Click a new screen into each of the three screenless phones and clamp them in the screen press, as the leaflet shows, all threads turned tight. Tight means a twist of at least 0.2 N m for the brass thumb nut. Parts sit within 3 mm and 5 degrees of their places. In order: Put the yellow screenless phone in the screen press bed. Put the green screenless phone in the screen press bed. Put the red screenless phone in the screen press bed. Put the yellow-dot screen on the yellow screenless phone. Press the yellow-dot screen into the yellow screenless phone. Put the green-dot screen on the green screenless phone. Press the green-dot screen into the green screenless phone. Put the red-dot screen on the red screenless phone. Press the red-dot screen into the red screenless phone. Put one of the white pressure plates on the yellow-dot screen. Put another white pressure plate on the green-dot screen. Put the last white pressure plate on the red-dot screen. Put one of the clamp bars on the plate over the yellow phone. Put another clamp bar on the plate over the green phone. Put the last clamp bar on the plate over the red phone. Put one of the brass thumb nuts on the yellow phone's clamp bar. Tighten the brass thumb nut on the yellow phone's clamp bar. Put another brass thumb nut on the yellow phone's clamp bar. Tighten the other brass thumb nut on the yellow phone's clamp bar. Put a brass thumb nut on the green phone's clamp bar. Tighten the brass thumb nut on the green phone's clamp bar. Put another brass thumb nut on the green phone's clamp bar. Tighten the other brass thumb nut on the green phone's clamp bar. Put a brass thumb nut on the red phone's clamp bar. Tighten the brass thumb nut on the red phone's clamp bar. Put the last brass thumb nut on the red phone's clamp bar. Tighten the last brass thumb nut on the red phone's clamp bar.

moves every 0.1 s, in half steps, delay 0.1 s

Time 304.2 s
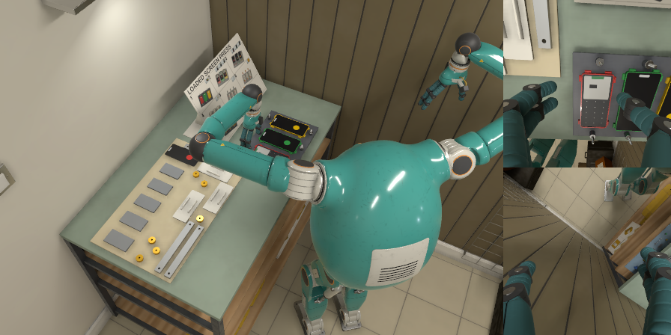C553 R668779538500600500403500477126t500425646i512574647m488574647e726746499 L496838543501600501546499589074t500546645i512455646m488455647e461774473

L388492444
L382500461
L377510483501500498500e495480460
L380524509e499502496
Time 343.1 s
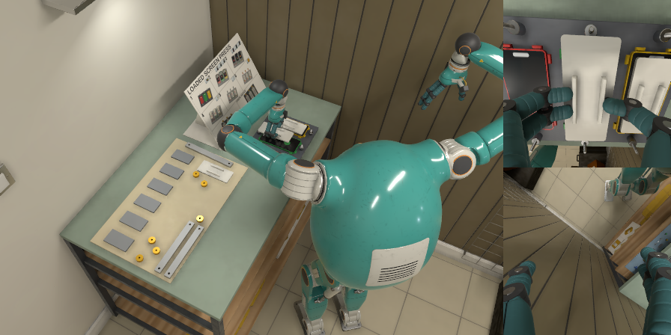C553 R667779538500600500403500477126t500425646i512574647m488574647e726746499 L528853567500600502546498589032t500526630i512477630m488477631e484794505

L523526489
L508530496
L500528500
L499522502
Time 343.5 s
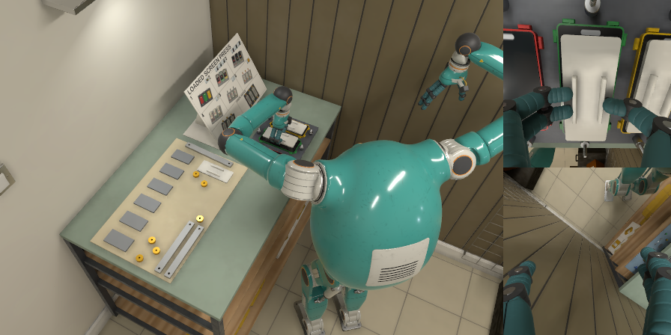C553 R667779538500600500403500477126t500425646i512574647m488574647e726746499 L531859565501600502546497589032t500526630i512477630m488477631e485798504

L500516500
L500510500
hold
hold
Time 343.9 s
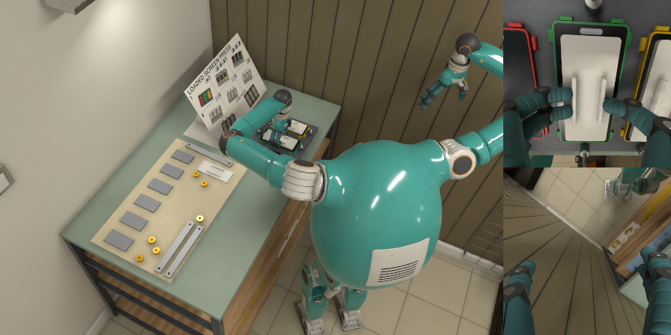C553 R668779538500600500403500477126t500425646i512574647m488574647e726746499 L531861565501600502546497589034t500527630i512476630m488476631e485799504

Lt500498499i500502500m500502500
L500502500t500499500i500501500m500501500
Lt500501500i500499500m500499500
Lt500502500i500498500m500498500
Lt500504500i500496500m500496500
Lt500505500i500495500m500495500
Lt500503500i500494500m500494500
Li500494500m500494500
Li500495501m500495501
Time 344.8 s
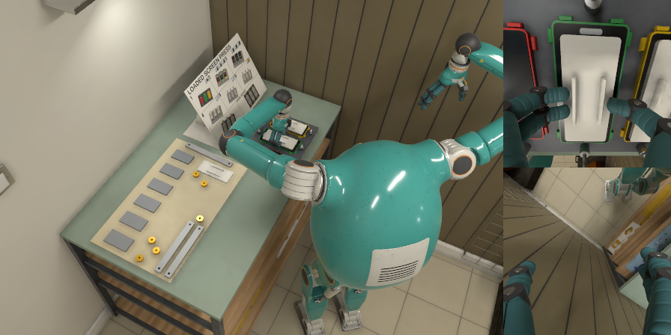C553 R668779538500600500403500477126t500425646i512574647m488574647e726746499 L531861565501600502546497589043t500531630i512472630m488472630e485799504

Lm500496501
L500496500
L498476499
L496450499i500500501m500500501
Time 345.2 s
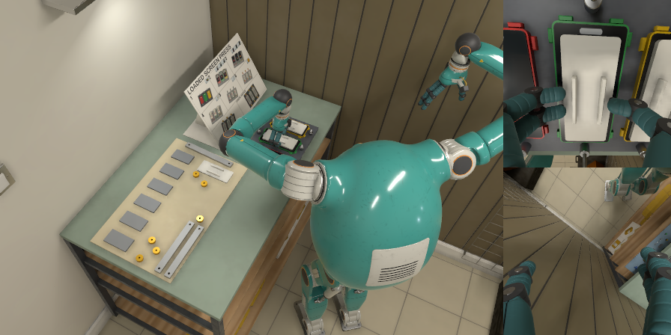C553 R667779538500600500403500477126t500425646i512574647m488574647e726746499 L531861565501600502546498589047t500531630i512468631m488468631e485798504

L487426494i500502500m500502500
L474420484
L442444467
L412478448497500501500
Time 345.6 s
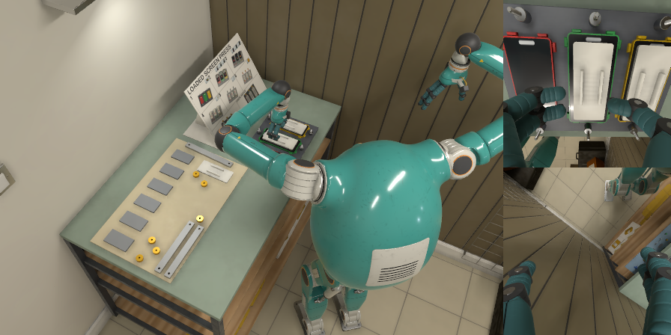C553 R668779538500600500403500477126t500425646i512574647m488574647e726746499 L526845563501600503546497589045t500531630i512469631m488469631e478790500

L398498441
L400502442
L400502442497500501500
L400502442496500501500
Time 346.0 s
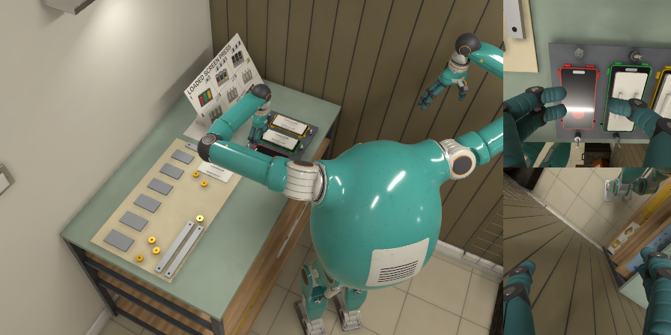C553 R667779538500600500403500477126t500425646i512574647m488574647e726746499 L505844550501600502546498589045t500531630i512470631m488469631e465785482

L400506442
L400510442
L405516444497500501500
L413522451
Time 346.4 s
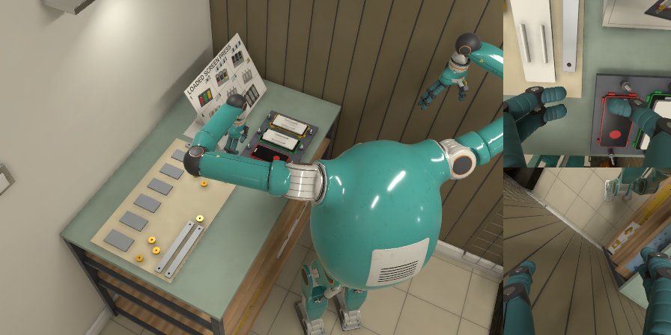C553 R667779538500600500403500477126t500425646i512574647m488574647e726746499 L483846537501600500546500589045t500531630i512470631m488469631e459779464

L428528458
L442532467
L456532474
L471526481498500499500
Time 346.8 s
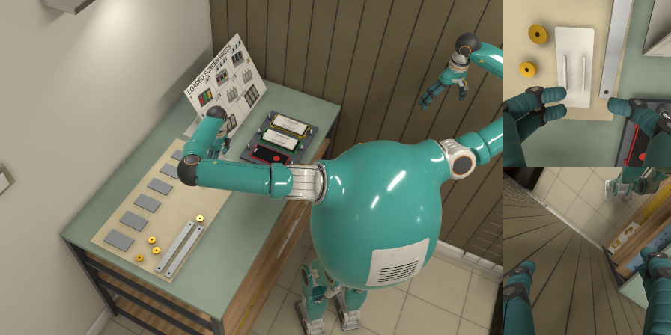C553 R667779538500600500403500477126t500425646i512574647m488574647e726746499 L468852528500600499546500589045t500531630i512470631m488469631e457777456

L484514490
L494504498
hold
hold
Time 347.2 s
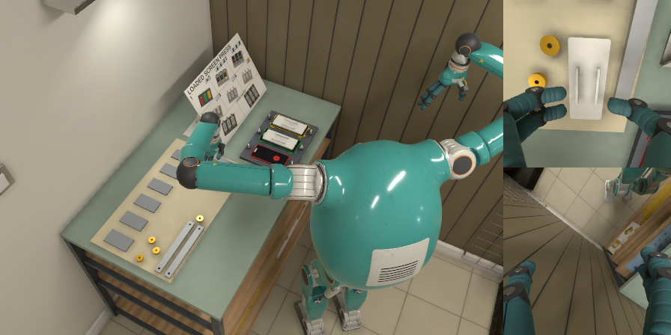C553 R668779538500600500403500477126t500425646i512574647m488574647e726746499 L465854526500600499546501589045t500531630i512470631m488469631e457777455

L501520498501500503500
L503538499
L503538499
L500528500
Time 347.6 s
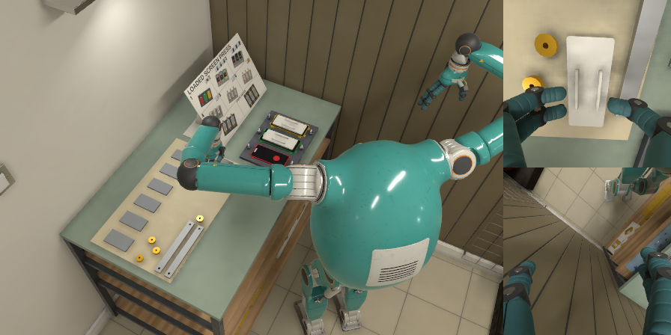C553 R667779538500600500403500477126t500425646i512574647m488574647e726746499 L465860526500600499546501589045t500531630i512470631m488469631e457780456

L498524499
L500522500
L502516501
L500510500
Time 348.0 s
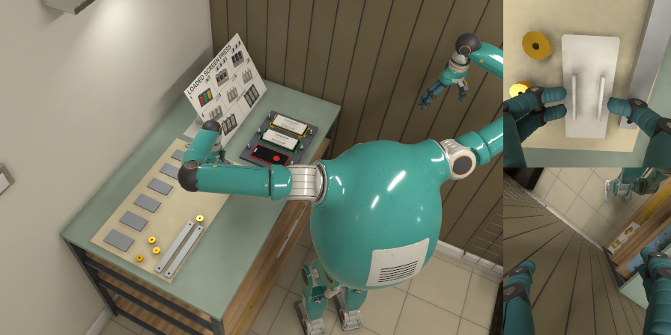C553 R667779538500600500403500477126t500425646i512574647m488574647e726746499 L465865526499600499546501589045t500531630i512470631m488469631e458782456

hold
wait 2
Lt500494500i500505500m500505500
L500502500
L500504500i500505500m500505500
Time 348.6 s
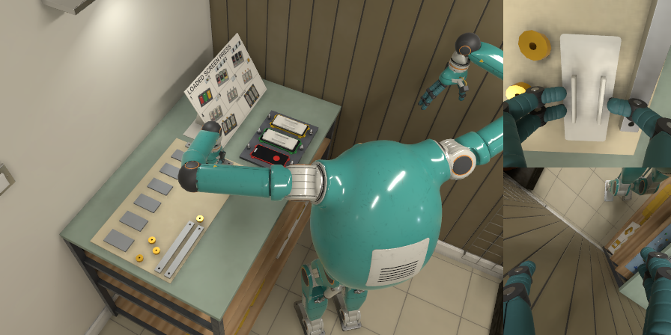C553 R667779538500600500403500477126t500425646i512574647m488574647e726746499 L465866526499600499546501589040t500529630i512472631m488471631e458782456

L500504500t500497500i500505500m500505500
Li500505500m500505500
Lt500502500i500501500m500501500
L500506500t500500499i500501499m500501499
Li500501499m500501499
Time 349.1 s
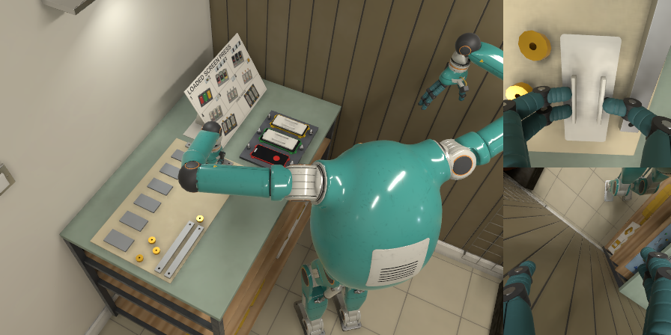C553 R668779538500600500403500477126t500425646i512574647m488574647e726746499 L465866526499600499546501589034t500527630i512476631m488476631e458783456

Lt500498499i500502499m500502499
hold
Lm500502500
L500502500
hold
L500488500
L500466500
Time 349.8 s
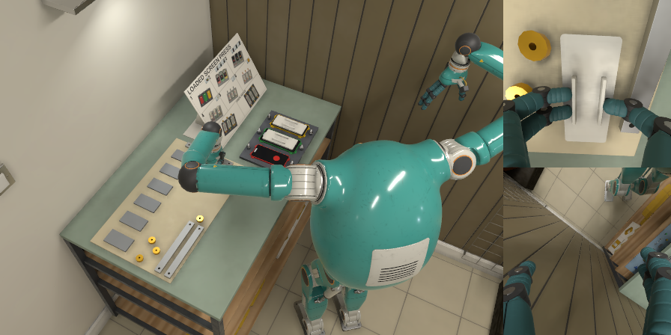C553 R667779538500600500403500477126t500425646i512574647m488574647e726746499 L465865526499600499546501589033t500526629i512476630m488476630e458782456

L507436505
L518414508
L542420519
L577448535
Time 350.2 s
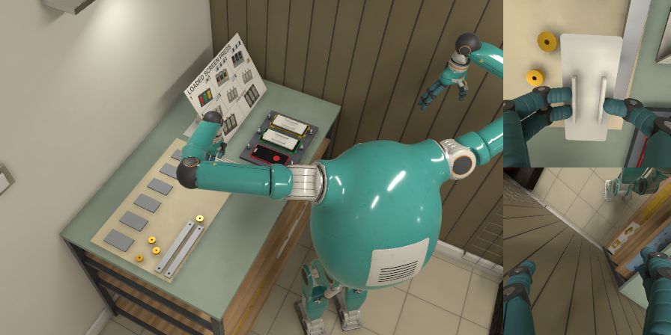C553 R667779538500600500403500477126t500425646i512574647m488574647e726746499 L469849528499600500546501589033t500526629i512476630m488476631e457776456

L600474548
L607482550
L604490547
L599498545502500501500
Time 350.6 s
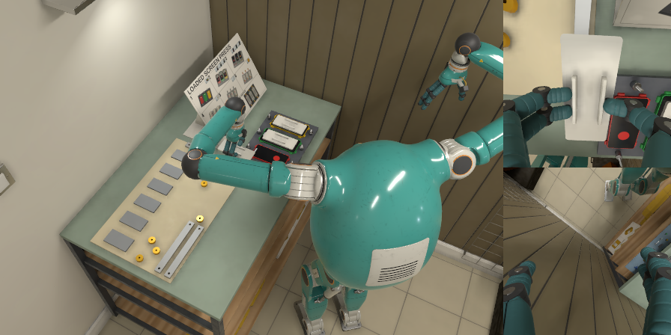C553 R667779538500600500403500477126t500425646i512574647m488574647e726746499 L492845539500600499546501589033t500526629i512476630m488476631e461783471

L590510540
L573518534
L558524527
L542522519
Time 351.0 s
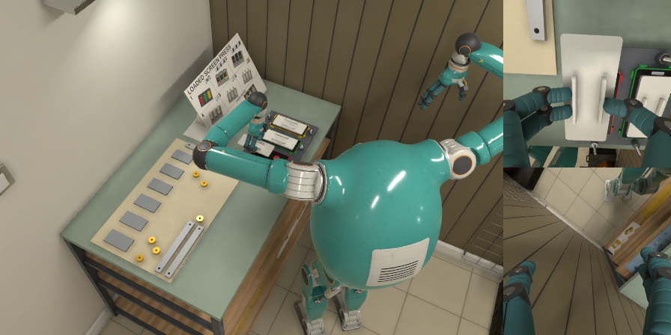C553 R667779538500600500403500477126t500425646i512574647m488574647e726746499 L508848546499600500546501589033t500526629i512476630m488476631e467790484

L526518511
L511508506
hold
hold
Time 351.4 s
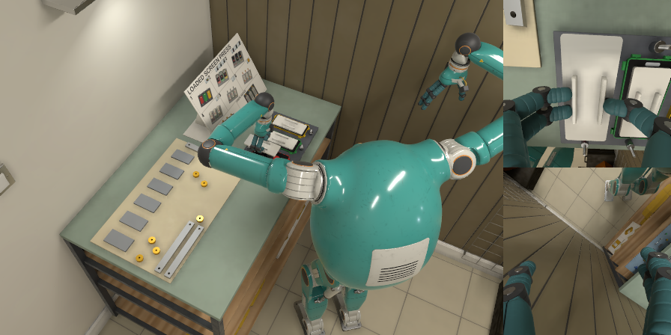C553 R667779538500600500403500477126t500425646i512574647m488574647e726746499 L512851548499600500546500589033t500526629i512476630m488476631e469792487

hold
L516508491
L530514481499500497500
L537518479
L534518480499500497500
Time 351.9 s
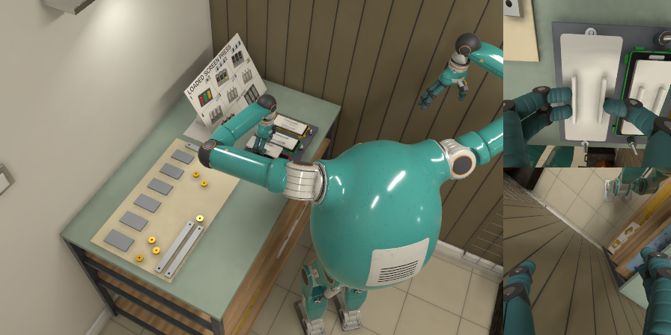C553 R667779538500600500403500477126t500425646i512574647m488574647e726746499 L516853545500600499546500589033t500526629i512476630m488476631e470794487

L521524488499500497500t500498500i500502500m500503499
L506530496
L500528500
L500522500
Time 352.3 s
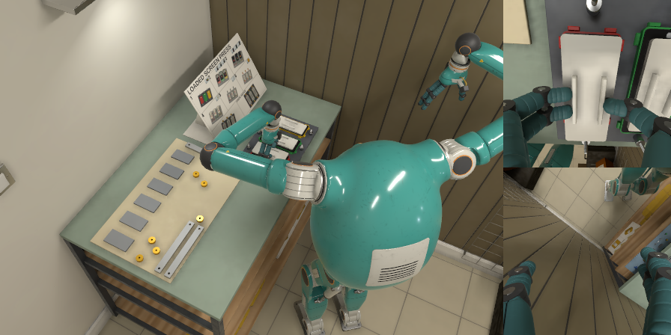C553 R667779538500600500403500477126t500425646i512574647m488574647e726746499 L520858543501600499546501589033t500527630i512476630m488477630e471797487

L500514500
L500510500
hold
L500502500
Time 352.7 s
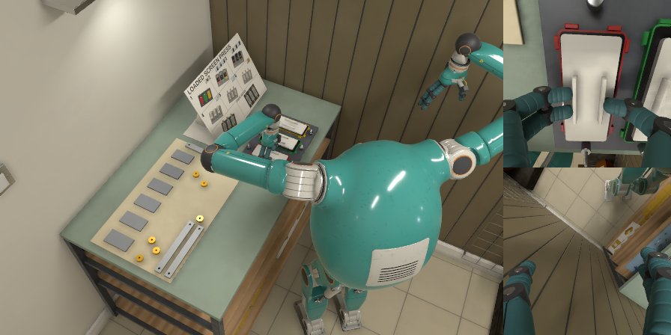C553 R668779538500600500403500477126t500425646i512574647m488574647e726746499 L520861543501600499546500589033t500527630i512477630m488477630e471798487

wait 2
Lt500498500i500501500m500501500
L500502500t500500501i500501500m500501500
Lt500502500i500498500m500498500
Lt500503500i500497500m500497500
Lt500505500i500495500m500496500
Lm500496500
Lt500504500i500496500m500496500
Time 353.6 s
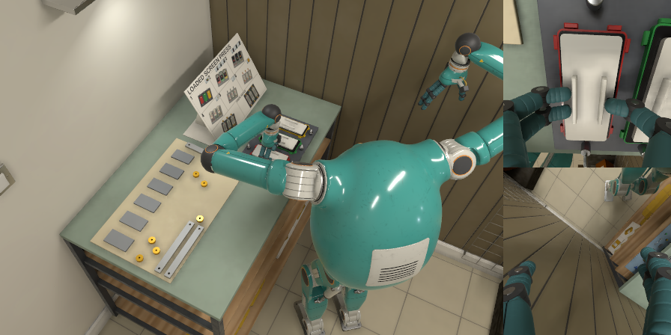C553 R668779538500600500403500477126t500425646i512574647m488574647e726746499 L520861543501600499546500589039t500530629i512474630m488474631e471798487

Lt500503500i500497500
Lm500497500
Lt500500501i500498501
Li500501500m500501500
Lt500496500i500504499m500504499
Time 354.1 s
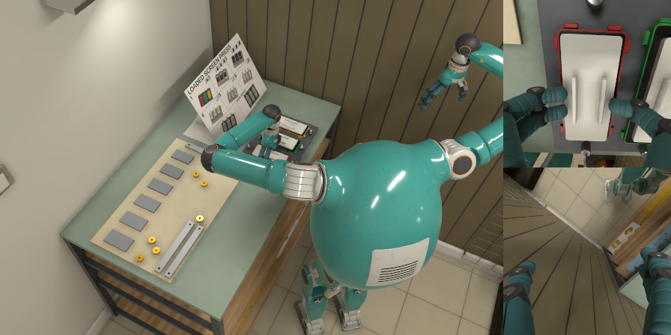C553 R668779538500600500403500477126t500425646i512574647m488574647e726746499 L520861543501600499546500589045t500532629i512471630m488470630e471798487

Lt500493499i500506498m500507498
Lt500499500i500498501m500499501
hold
Lt500503501
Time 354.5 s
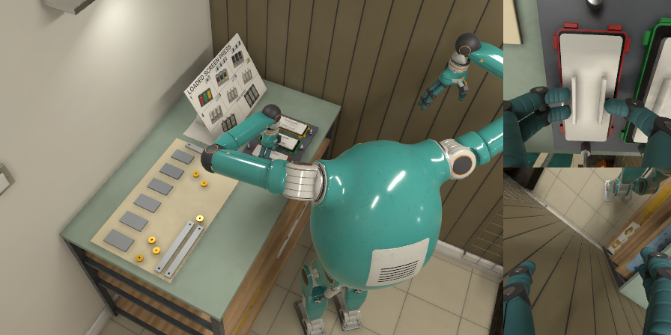C553 R667779538500600500403500477126t500425646i512574647m488574647e726746499 L520862543501600499546500589039t500529629i512473630m488473630e471798487

L500488500
L500466500m500497500
L499450502m500499500
L500444500
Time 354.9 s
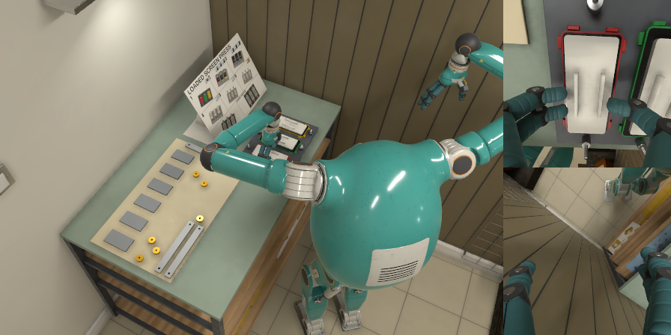C553 R667779538500600500403500477126t500425646i512574647m488574647e726746499 L520855544501600499546500589044t500531630i512470631m488470631e471795487

L500458500
L500480500
L500496500
hold
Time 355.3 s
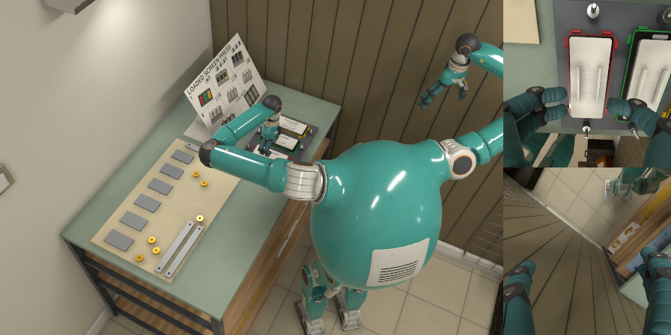C553 R667779538500600500403500477126t500425646i512574647m488574647e726746499 L520850543501600499546500589044t500531630i512470631m488470631e470793488

hold
Lt500501502i500498502m500498502
Lt500508509i500489510m500489510
Lt500526516i500473516m500473516
Lt500533514i500467513m500467513
Lt500530507i500473506m500473506
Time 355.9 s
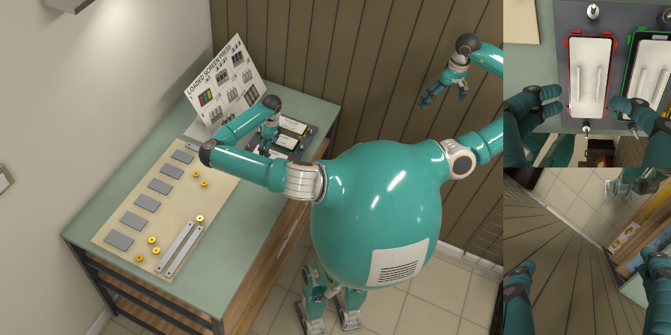C553 R667779538500600500403500477126t500425646i512574647m488574647e726746499 L520850543501600499546500589080t500548643i512451644m488451644e470793488

Lt500518500
Lt500511499i500492500m500492500
Li500494499m500494499
Lt500503499
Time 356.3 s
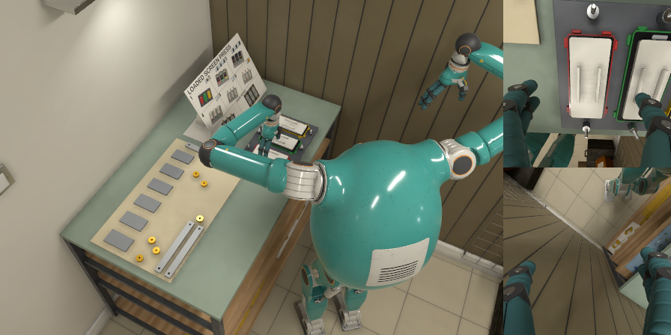C553 R667779538500600500403500477126t500425646i512574647m488574647e726746499 L520850543501600499546500589126t500574646i512429647m488429647e470793488

L497488497t500489500i500509500m500509500
L493466491i500512500m500512500
L476460471500490500500t500489499i500511500m500511500
L452474443500476500500t500492499i500510499m500510499
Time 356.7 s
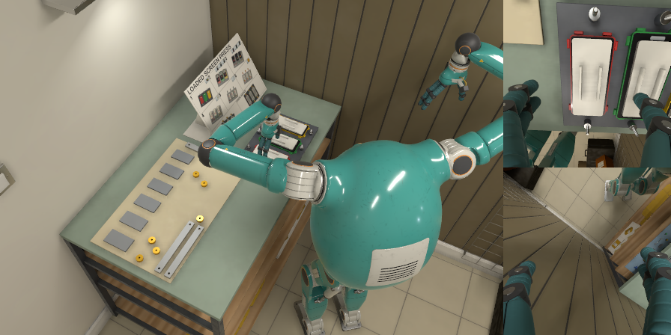C553 R668779538500600500403500477126t500425646i512574647m488574647e726746499 L519845542502600499546500589111t500565646i512437647m488437647e468789485

L433488419498466499500t500494500i500511500m500511500
L425496410498462499500t500495500i500511500m500511500
L424500408498460499500t500494500i500512500m500512500e464432384
L426502409497460501500t500493500i500512500m500512500e476414381
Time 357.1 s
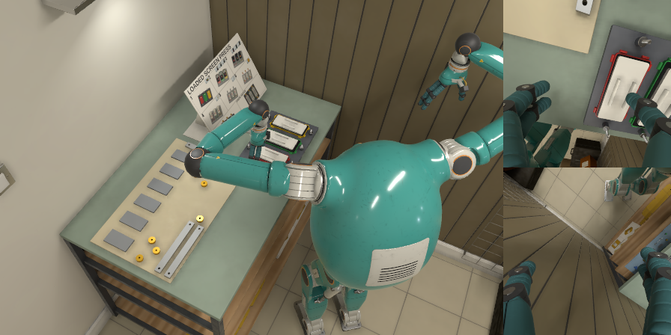C553 R667779538500600500403500477126t500425646i512574647m488574647e726746499 L504842524502600499521500598091t500557646i512449647m488449647e458778461

L425502406497460501500t500492500i500512500m500512500
L424500408500460500500t500492500i500512500m500512500
L425502406498460499500t500491500i500512500m500512500
L424498408498460499500t500491500i500512500m500512500
